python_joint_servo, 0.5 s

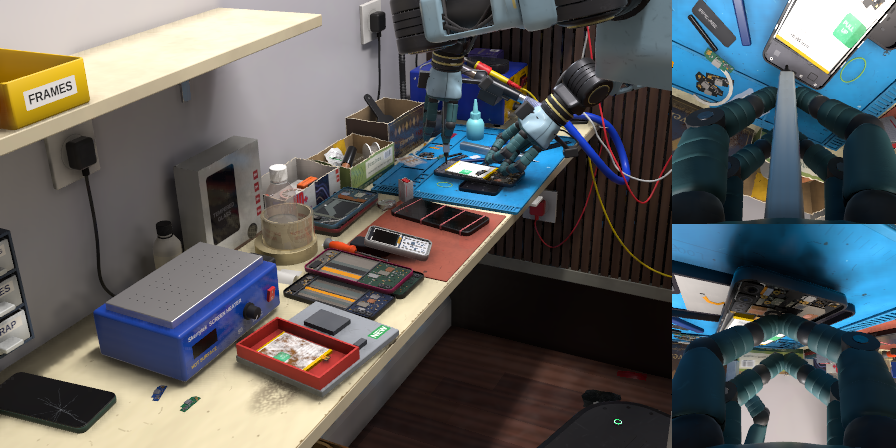R joints 18 44 -70 122 4 -49 -49, 379 -22 40, 54 47 -70, -66 75 0, 0, tips 17 -8 128, 19 3 126, -19 5 128, -19 -6 128. L joints 74 7 -95 71 -111 80 -159, 508 0 80, 12 8 -99, -70 72 -3, 7, tips 19 13 131, 19 -10 131, -19 -5 130, -19 6 130. Torso joints 691. Base. Camera -528 1255 645, 66 -62 -42, -70 -71 -5
right.servo_j([0.318, 0.760, -1.215, 2.134, 0.062, -0.851, -0.860])
right.gripper.move(0.000)
right.move_thumb(0.017, -0.008, 0.128)
right.move_index(0.019, 0.003, 0.126)
right.move_middle(-0.019, 0.005, 0.128)
right.move_ring(-0.019, -0.006, 0.128)
left.servo_j([1.298, 0.122, -1.653, 1.234, -1.938, 1.402, -2.767])
left.gripper.move(0.007)
left.move_thumb(0.019, 0.013, 0.131)
left.move_index(0.019, -0.010, 0.131)
left.move_middle(-0.019, -0.005, 0.130)
left.move_ring(-0.019, 0.006, 0.130)
torso.move(0.691)
base.move(0.000, 0.000, 0.000)

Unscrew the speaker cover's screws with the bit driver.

right.servo_j([0.315, 0.756, -1.218, 2.109, 0.061, -0.833, -0.859])
right.move_thumb(0.018, 0.000, 0.124)
right.move_index(0.019, -0.009, 0.120)
right.move_middle(-0.019, -0.011, 0.120)
right.move_ring(-0.019, 0.010, 0.120)
left.servo_j([1.310, 0.128, -1.648, 1.248, -1.930, 1.416, -2.764])
left.gripper.move(0.000)
left.move_thumb(0.019, -0.003, 0.124)
left.move_index(0.019, 0.014, 0.118)
left.move_middle(-0.019, 0.015, 0.118)
left.move_ring(-0.019, -0.015, 0.118)
torso.move(0.690)
